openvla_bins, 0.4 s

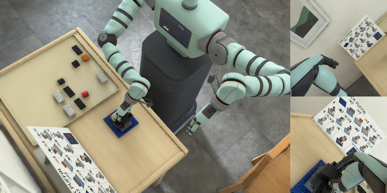R -104 98 1492, -9 45 89, -77 54 -35, 25, tips 13 19 104, 17 57 105, 3 58 105. L 189 96 1127, -7 45 89, 72 -60 36, 81, tips 13 10 103, 18 -89 104, 3 -90 105. Base. Camera 2324, 7 -45 -89

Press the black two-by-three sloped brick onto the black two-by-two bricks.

128 130 133 127 128 128 33 128 128 128 129 127 128 129 127 128 128 128 128 128 128 128 255 128 128 128 128 128 128 128 128 128 128 128 128
